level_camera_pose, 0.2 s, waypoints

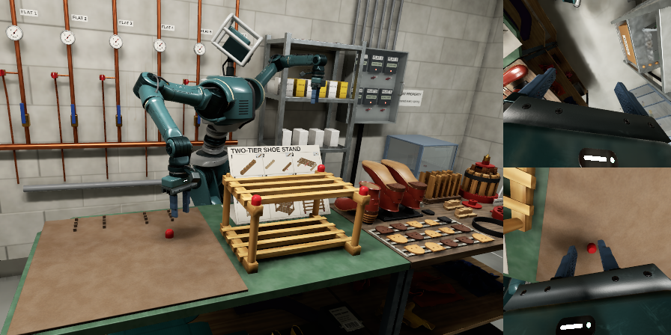R -196 463 1020, 4 100 -2, -55 0 -83, 40. L 353 161 1885, 0 100 0, 33 0 94, 110. Base. Camera 578, 2 28 96, 100 -7 0
R451616505504600498445500417040 L588540721500600500533500594110 B500500500

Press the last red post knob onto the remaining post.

R444623509501600499441500419040
